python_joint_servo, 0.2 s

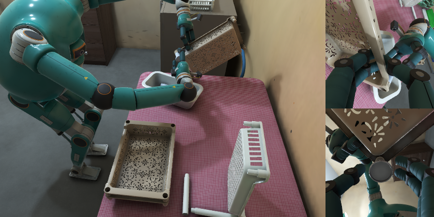R joints 90 43 -54 52 -16 77 -89, 610 -18 916, -20 98 4, -14 1 -99, 47, tips 0 -32 146, 12 33 147, -12 32 147. L joints 110 58 -69 81 -63 50 -74, 654 18 943, 22 -73 -65, -48 -66 58, 0, tips 0 9 144, 12 -6 147, -12 -3 145. Torso joints 357. Camera 645 -949 1475, -8 73 -68, 99 11 0
right.servo_j([1.562, 0.752, -0.939, 0.902, -0.280, 1.346, -1.551])
right.gripper.move(0.047)
right.move_thumb(0.000, -0.032, 0.146)
right.move_index(0.012, 0.033, 0.147)
right.move_middle(-0.012, 0.032, 0.147)
left.servo_j([1.927, 1.014, -1.197, 1.406, -1.099, 0.880, -1.298])
left.gripper.move(0.000)
left.move_thumb(0.000, 0.009, 0.144)
left.move_index(0.012, -0.006, 0.147)
left.move_middle(-0.012, -0.003, 0.145)
torso.move(0.357)

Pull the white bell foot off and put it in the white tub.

right.servo_j([1.590, 0.730, -0.976, 0.857, -0.267, 1.374, -1.415])
right.gripper.move(0.048)
right.move_index(0.012, 0.032, 0.147)
left.servo_j([1.919, 0.984, -1.172, 1.342, -1.061, 0.950, -1.408])
left.move_thumb(0.000, -0.019, 0.128)
left.move_index(0.012, 0.020, 0.132)
left.move_middle(-0.012, 0.015, 0.135)
